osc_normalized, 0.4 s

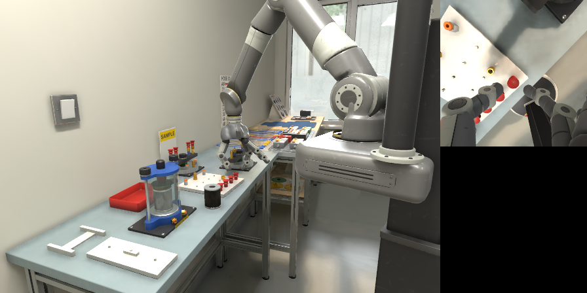R 540 -66 928, -1 -2 -100, -56 -83 3, 36, tips 0 -31 176, 30 125 157, 0 28 178, -30 125 157. Base. Camera -173 772 1257, 67 -71 -22, -73 -69 -3

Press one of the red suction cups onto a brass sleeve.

[-0.001, 0.001, -0.100, 0.000, 0.000, 0.000, 0.53, 0.000, 0.000, 0.000, 0.000, 0.000, 0.000, 0.000, 0.000, 0.000, 0.000, 0.000, 0.000, 0.000, 0.000, 0.000]
